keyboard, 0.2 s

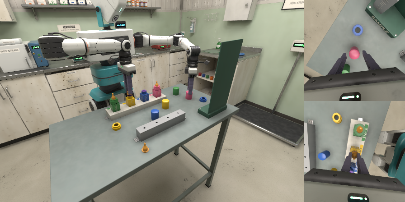R -147 357 763, 0 100 0, -59 0 81, 20. L 248 422 889, 0 100 0, -14 0 -99, 66. Base. Camera 485, -2 49 87, 100 3 0

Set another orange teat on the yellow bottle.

R> f4 x5 L> f16
